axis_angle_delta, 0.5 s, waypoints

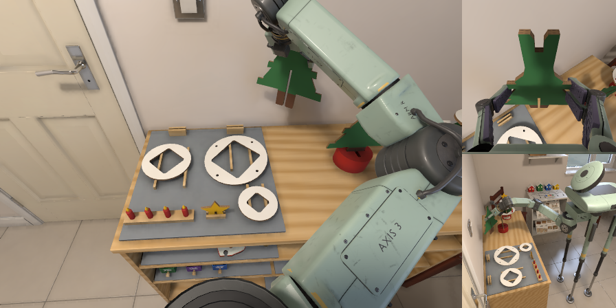R 858 -212 345, 62 -42 -66, -57 -82 -1, 96. Base. Head -3 46. Camera 237 -4 594, 70 -3 -72, -5 -100 0

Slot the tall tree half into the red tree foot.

position: -6.4 -14.6 8.6; rotation: -0.01 0.00 -1.00 33.1; gripper: 8.6
